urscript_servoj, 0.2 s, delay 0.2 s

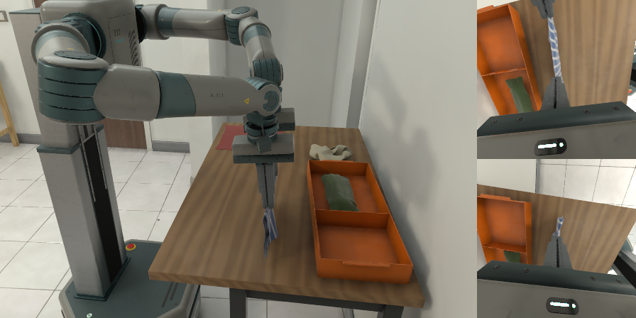R joints 93 61 -103 103 87 -73 -47, 603 -389 147, 10 5 -99, -100 0 -10, 2. L joints 93 -15 -105 64 -86 73 -10, 604 -237 148, 10 -5 -99, -99 0 -10, 2. Torso joints 773. Base. Camera 639 -1117 625, -13 88 -45, 99 14 -1
servoj([1.6170, 1.0623, -1.8022, 1.8018, 1.5183, -1.2697, -0.8224]) # right
rq_move(251) # right
servoj([1.6152, -0.2670, -1.8289, 1.1228, -1.5078, 1.2739, -0.1781]) # left
rq_move(251) # left
set_torso([0.773])
set_base([0.000, 0.000, 0.0000])

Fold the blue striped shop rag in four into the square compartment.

servoj([1.6362, 1.0849, -1.8467, 1.8511, 1.4874, -1.2277, -0.7896]) # right
rq_move(253) # right
servoj([1.6189, -0.2576, -1.8462, 1.1871, -1.5384, 1.2509, -0.1166]) # left
rq_move(254) # left
set_torso([0.771])
set_base([0.000, 0.000, -0.0002])
